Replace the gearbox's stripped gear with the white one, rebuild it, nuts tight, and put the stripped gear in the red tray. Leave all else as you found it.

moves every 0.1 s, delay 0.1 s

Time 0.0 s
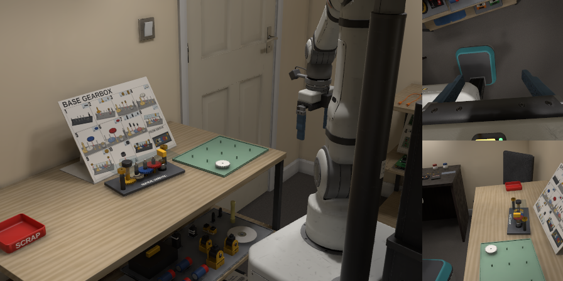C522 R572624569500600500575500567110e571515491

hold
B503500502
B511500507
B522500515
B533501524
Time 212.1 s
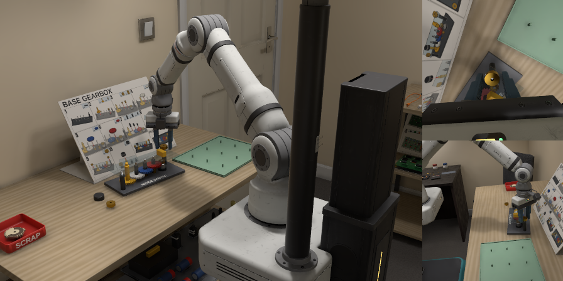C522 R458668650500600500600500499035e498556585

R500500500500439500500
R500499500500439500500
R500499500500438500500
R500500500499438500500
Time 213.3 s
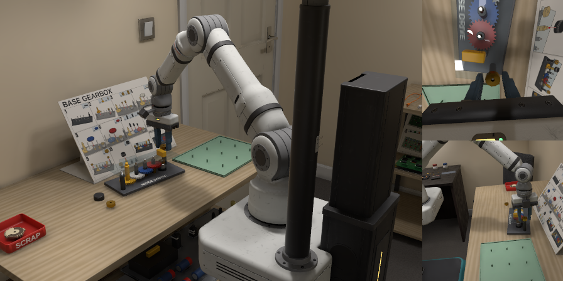C522 R457668650500600500413500549035e498556585

R500500500500454500465
R500499500500472500500
hold
hold
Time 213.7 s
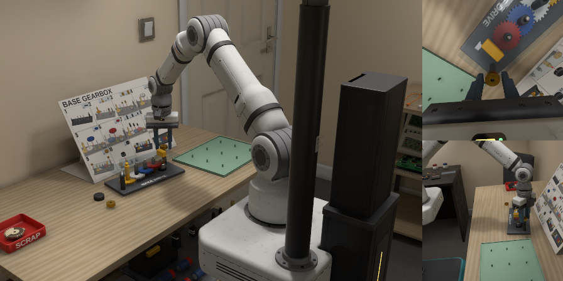C522 R457668650500600500400500496029e498556585

hold
hold
R500500500500503500500
R500500500500518500500
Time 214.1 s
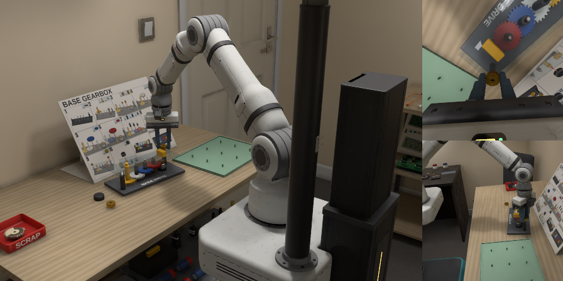C522 R457668650500600500400500497025e498556585

R500500500500536500500
R500500500500550500500
R500500500500557500500
R500500500500560500500
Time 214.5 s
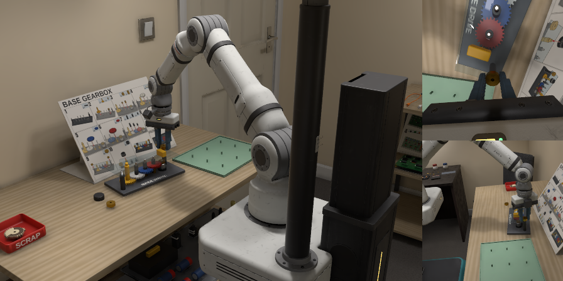C522 R457668650500600500413500549025e498556585

R500500500501561500500
R500500500501561500500
R500500500501561500500
R500500500500561500500
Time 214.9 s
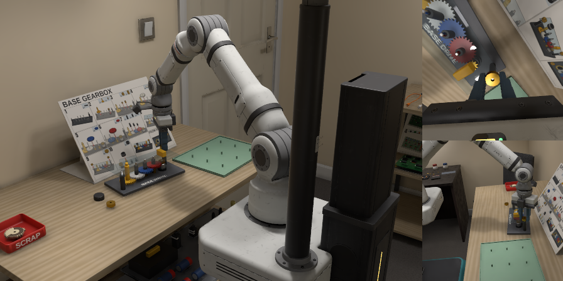C522 R457668650500600500482500598025e498556585

R501500499500562500500
R501500499501562499500
R501500499500561499500
R500500499500561499500
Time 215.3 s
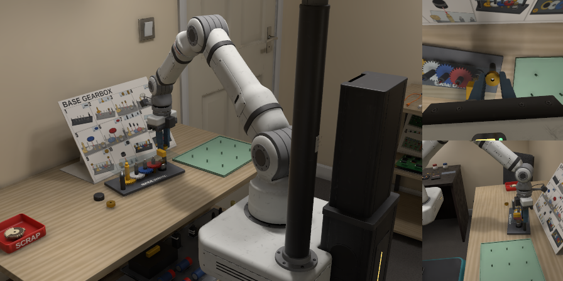C522 R457668650500600500565500576025e498556585

R500500499500561499500
R500500499500561499500
R500500499500561499500
R500500499500561499500
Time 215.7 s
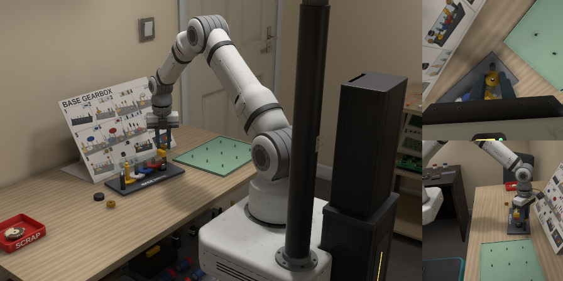C522 R457668650500600500600500499025e498557585

R500500499500561499500
R500500499500561499500
R500500499500561499500
R500500499500561499500
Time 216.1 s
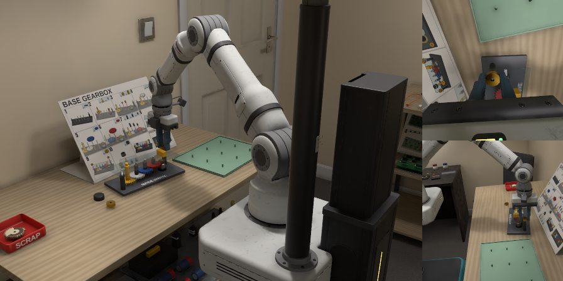C522 R457668650499600500563500423025e498557585

R500500499500562499500
R500500499500562499500
R500500499500560499500
R500500499500555499500
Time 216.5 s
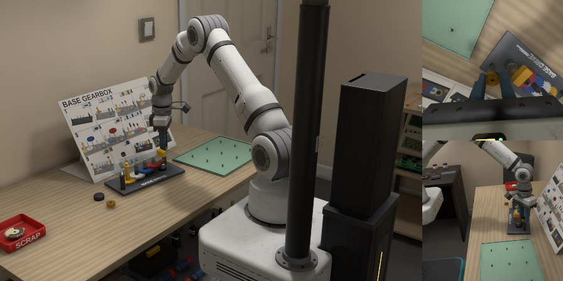C522 R457668650500600500480500402025e498556585

R500500499500546500500
R500500499500528500500
R500500500500511500500
hold
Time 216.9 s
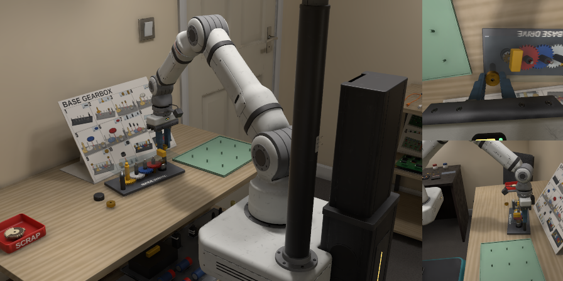C522 R457668650500600500432500426025e498556585

hold
R500500500500500500510
hold
hold
hold
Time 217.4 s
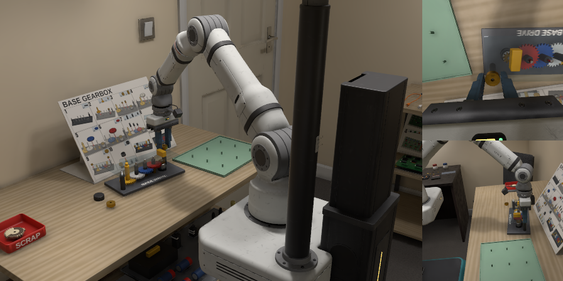C522 R457669650500600500432500427035e498556585

R500499500500497500500
R500499500500483500500
R500500500500466500500
R500500499500453500500
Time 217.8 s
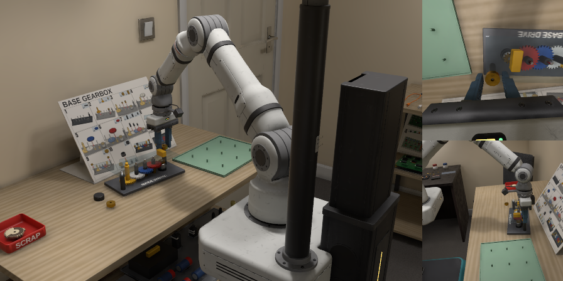C522 R457668650500600500439500421035e498556585

R500500499500447500500
R500499500500444500500
R500500500500443500500
R500500500499443500500
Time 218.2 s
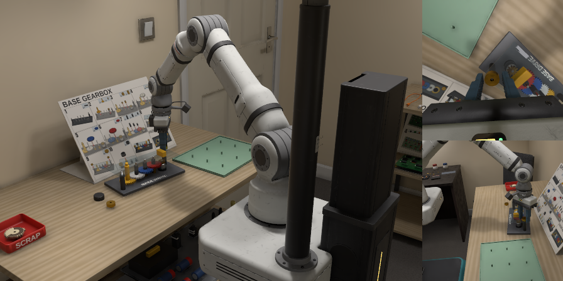C522 R457668650500600500507500400035e498556585

R500500500499443500500
R501499500500443500500
R501500500500443500500
R500500500500443500500
